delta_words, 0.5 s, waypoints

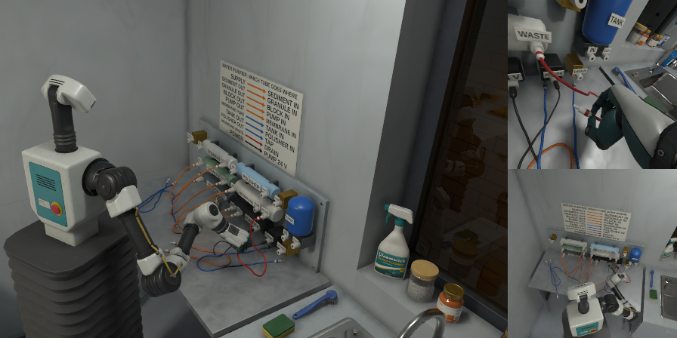R -1 1053 1450, 12 96 26, 97 -5 -26, 0, tips 18 37 106, 19 53 108, 7 45 63, -10 42 56, -22 41 51. Base. Camera 1970, 2 44 90, 100 -5 0

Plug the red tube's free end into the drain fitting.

R right 75 down 43 near 9 tipaway 7 cw 34 tipright 2t502510494i503490494m500500500r500499500l501499501 B500500500
